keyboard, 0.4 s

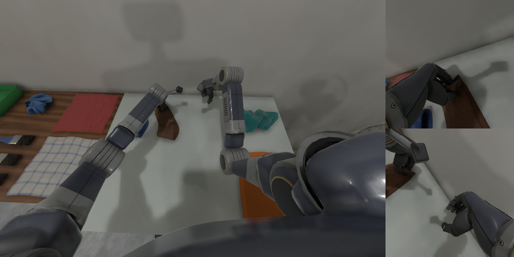R 71 528 528, -1 100 1, -42 -1 91, 36, tips 15 21 124, 21 72 125, 4 73 125, -13 73 122, -28 75 109. L -173 614 539, 0 100 0, 42 0 -91, 18, tips 14 -30 124, 21 -63 125, 4 -62 125, -13 -62 122, -28 -64 109. Base. Head -17 57. Camera 1431, 0 84 54, 100 0 0

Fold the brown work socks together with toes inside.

R> x1 L> d2 s4 x11 thumb 0 -5 1 index 0 5 0 middle 0 5 0 ring 0 6 0 little 0 6 0
